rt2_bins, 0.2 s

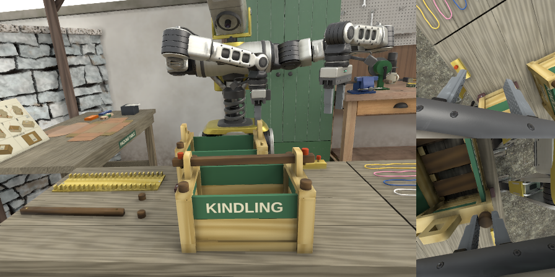R 207 83 190, 0 -1 -100, -100 1 0, 22. L 340 300 257, 0 0 -100, 74 -67 0, 67. Base. Camera 1173 2 433, -95 -10 -30, -9 99 -7

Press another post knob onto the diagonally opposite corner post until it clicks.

0 128 128 127 128 128 128 227 128 128 128 128 128 128 101 128 128 128
